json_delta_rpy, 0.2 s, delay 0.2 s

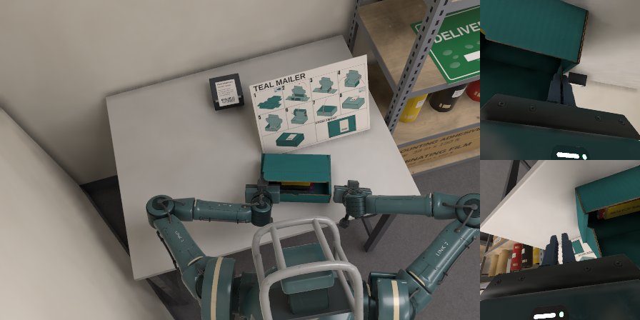R 447 -151 918, 57 -2 -82, 4 100 1, 9. L 476 133 903, 82 3 -57, -4 100 -2, 2. Base. Camera -157 45 2324, 44 11 -89, 9 -99 -8

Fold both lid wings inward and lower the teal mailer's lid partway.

{"right": {"position": {"x": -0.5, "y": -0.4, "z": 48.6}, "rotation": {"roll": 0.1, "pitch": 4.0, "yaw": 0.9}, "grip": 0.09}, "left": {"grip": 0.00}}
